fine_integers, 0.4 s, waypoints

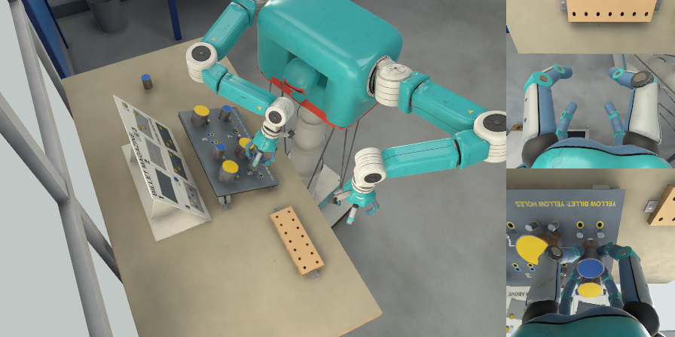R 365 57 137, 32 -10 -94, 86 44 25, 29, tips 0 -21 122, 21 0 122, 0 21 122, -21 0 122. L 324 402 215, 0 1 -100, 43 -90 0, 70, tips 0 42 123, 42 0 123, 0 -42 123, -42 0 123. Base. Camera 926 605 1303, -38 -38 -84, -71 70 0
36498,5660,13750,15035,23689,1230,2863,0,-2068,12199,2070,0,12211,0,2135,12204,-2148,0,12187,32374,40170,21535,-30588,-6877,-100,7018,0,4187,12285,4218,0,12294,0,-4171,12334,-4173,0,12337,0,0,0

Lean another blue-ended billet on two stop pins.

36644,5558,12987,15039,23684,1240,1373,0,678,10354,-1722,0,9271,0,-1658,9357,1649,0,9338,32393,40169,21560,-30587,-6875,-107,6983,0,4167,12283,4229,0,12297,0,-4163,12341,-4165,0,12343,-76,3,-11
